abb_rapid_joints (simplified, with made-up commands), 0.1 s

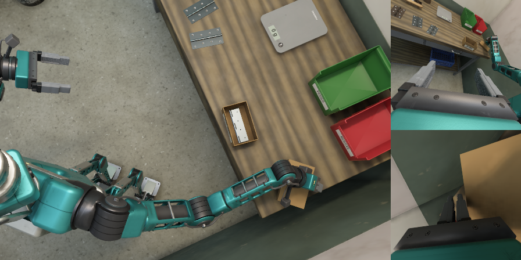R joints 17 44 33 66 -11 -70 -43, 345 -800 36, 4 -77 -64, -3 64 -77, 10. L joints 42 29 -13 138 -102 91 28, 366 64 271, 35 -79 -50, -78 -54 32, 94. Torso joints 237. Camera 228 -395 1106, 14 6 -99, 36 -93 0
T_ROB_R: MoveAbsJ [16.7,43.8,33.0,66.4,-11.3,-70.1,-42.7], v10, fine, tool0;
T_ROB_R: g_MoveTo 10.2;
T_ROB_L: MoveAbsJ [42.2,28.8,-12.5,137.8,-101.8,90.9,27.7], v10, fine, tool0;
T_ROB_L: g_MoveTo 94.0;
Set_torso [237.4];

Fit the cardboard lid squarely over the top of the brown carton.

T_ROB_R: MoveAbsJ [13.0,41.1,34.2,71.9,-11.9,-72.1,-41.6], v300, fine, tool0;
T_ROB_L: MoveAbsJ [42.2,28.8,-12.6,137.7,-101.8,90.9,27.7], v10, fine, tool0;
